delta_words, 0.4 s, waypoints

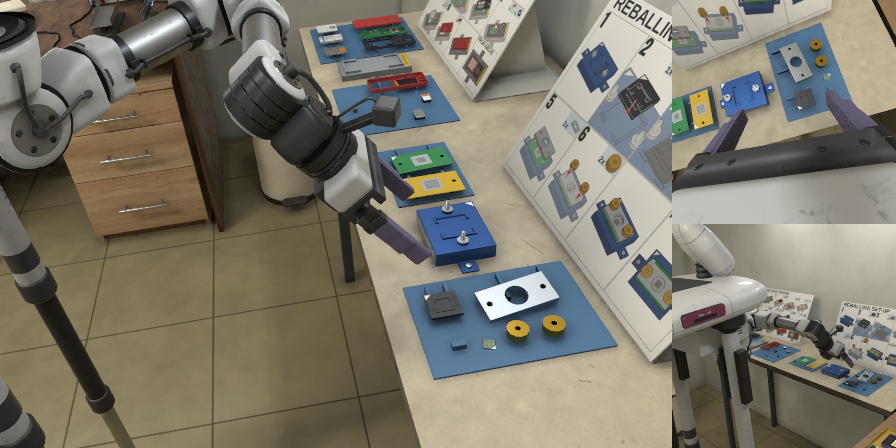R 45 452 581, 64 77 3, 5 0 -100, 110. Base. Camera 574, -6 61 79, 100 9 0

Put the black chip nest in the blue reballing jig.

R right 30 down 69 near 36 ccw 6 tipright 1 close 56 B500500500
